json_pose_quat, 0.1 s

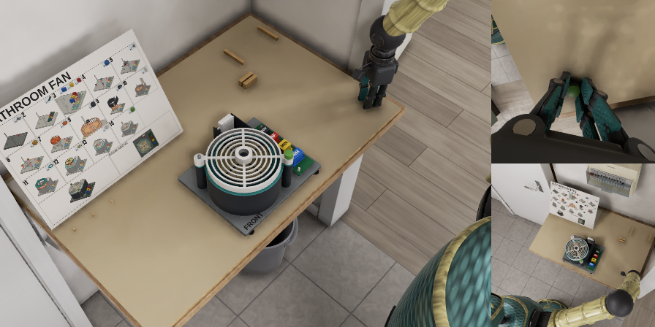R 461 -674 882, 1 0 -100, 71 -70 0, 21. Base. Camera 242 423 2008, 29 -52 -80, -87 -49 0
{"arm": {"position": [0.461, -0.674, 0.882], "rotation": [0.001, 0.922, 0.386, 0.003], "gripper": 0.021}, "base": [0.000, 0.000, 0.000]}

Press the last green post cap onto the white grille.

{"arm": {"position": [0.462, -0.674, 0.882], "rotation": [0.002, 0.922, 0.386, 0.003], "gripper": 0.000}}
